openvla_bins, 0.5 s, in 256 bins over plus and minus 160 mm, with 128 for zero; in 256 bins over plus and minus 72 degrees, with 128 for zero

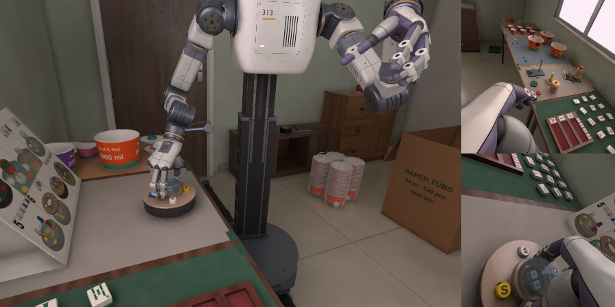R -178 100 780, -3 93 37, -37 33 -87, 62, tips 15 12 124, 24 90 128, 6 87 126, -10 43 56, -22 42 51. L 241 -157 463, -73 68 5, -32 -40 86, 96, tips 15 12 123, 21 -106 124, 4 -106 125, -13 -107 122, -28 -104 102. Base. Camera 1200, 3 -93 -36

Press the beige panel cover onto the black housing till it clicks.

128 133 130 128 128 128 124 129 129 129 128 129 127 128 128 128 128 128 128 128 128 128 128 128 128 128 128 128 255 128 128 128 128 128 128 128 128 128 128 128 128 128 128 128 128 128 128
